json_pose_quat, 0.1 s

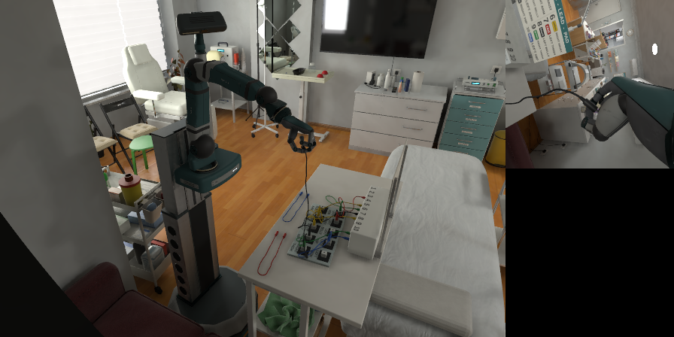R 592 -54 1403, 33 -41 -85, 89 44 13, 0, tips 18 41 106, 20 51 107, 7 46 63. Base. Camera 1026 -962 1915, -51 71 -49, 82 57 -3
{"arm": {"position": [0.592, -0.054, 1.403], "rotation": [0.262, 0.523, 0.807, -0.087], "gripper": 0.000, "thumb": [0.018, 0.041, 0.106], "index": [0.020, 0.051, 0.107], "middle": [0.007, 0.046, 0.063]}, "base": [0.000, 0.000, 0.000]}

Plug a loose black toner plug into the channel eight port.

{"arm": {"position": [0.590, -0.072, 1.404], "rotation": [0.255, 0.546, 0.793, -0.086], "thumb": [0.018, 0.046, 0.103], "index": [0.020, 0.047, 0.105]}}
